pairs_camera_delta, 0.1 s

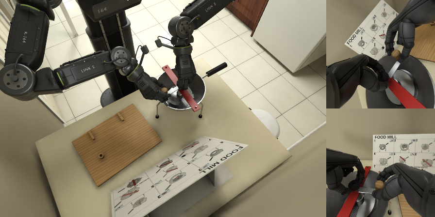R 8 -63 798, 64 16 75, 31 84 -45, 29, tips 13 19 105, 20 60 106, 5 60 105, -9 34 55, -18 33 50. L 66 -95 817, 1 47 88, -20 -86 46, 22, tips 12 -21 104, 20 -55 106, 5 -55 105, -8 -33 55, -18 -33 49. Base. Camera 857, -1 -47 -88

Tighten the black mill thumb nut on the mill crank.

R: position x=+0 y=+0 z=+0 thumb thumb_x=+0 thumb_y=+0 thumb_z=+0 index index_x=+0 index_y=+0 index_z=+0 ring ring_x=+0 ring_y=+0 ring_z=+0 little little_x=+0 little_y=+0 little_z=+0 | L: position x=-1 y=+0 z=+0 rotation rx=+0.3 ry=+7.4 rz=+13.4 grip=-16 thumb thumb_x=+2 thumb_y=-16 thumb_z=-4 index index_x=-1 index_y=+9 index_z=-2 middle middle_x=+0 middle_y=+5 middle_z=-1 ring ring_x=+0 ring_y=+0 ring_z=-2 little little_x=+1 little_y=+0 little_z=-2 | base forward=+0 left=+0 turn_left=+0.0
